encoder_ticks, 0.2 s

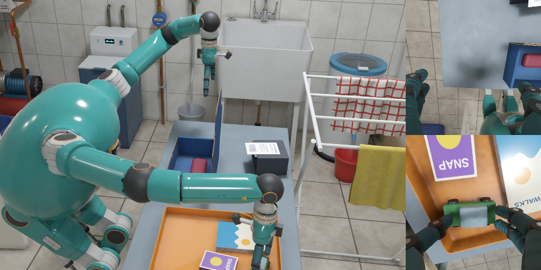R joints 124 66 -90 45 105 -91 -71, 668 -408 45, 0 1 -100, 23 97 1, 60, tips 0 -39 145, 12 39 146, -12 39 146. L joints 148 84 -78 101 -61 111 -35, 457 257 235, 0 0 -100, 0 -100 0, 126, tips 0 75 145, 12 -74 147, -12 -74 147. Torso joints 304. Base. Camera 597 -1229 902, -9 85 -51, 99 11 2
3460,2802,1026,2558,3240,1009,1236,60,0,-39,145,12,39,146,-12,39,146,3727,3006,1156,3201,1359,3306,1647,126,0,75,145,12,-74,147,-12,-74,147,304,0,0,2048

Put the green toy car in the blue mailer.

3465,2803,997,2562,3260,1024,1235,60,0,-38,145,12,38,146,-12,38,146,3728,3006,1156,3201,1360,3307,1647,126,0,75,145,12,-74,147,-12,-74,147,304,0,0,2048
